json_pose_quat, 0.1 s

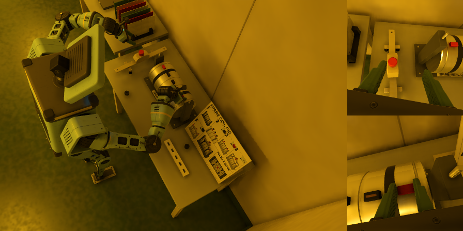R 627 -164 222, 65 0 -76, 1 -100 0, 29. L 502 289 330, 63 -12 -77, -18 -98 0, 65. Base. Camera 3 -855 1826, 28 34 -90, 87 -48 9
{"right": {"position": [0.627, -0.164, 0.222], "rotation": [0.000, -0.937, -0.003, -0.348], "gripper": 0.029}, "left": {"position": [0.502, 0.289, 0.330], "rotation": [0.030, 0.936, -0.088, 0.340], "gripper": 0.065}, "base": [0.000, 0.000, 0.000]}

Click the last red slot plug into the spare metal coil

{"right": {"position": [0.627, -0.165, 0.214], "rotation": [-0.001, -0.938, -0.003, -0.346], "gripper": 0.000}, "left": {"position": [0.502, 0.289, 0.329], "rotation": [0.030, 0.936, -0.088, 0.339]}}
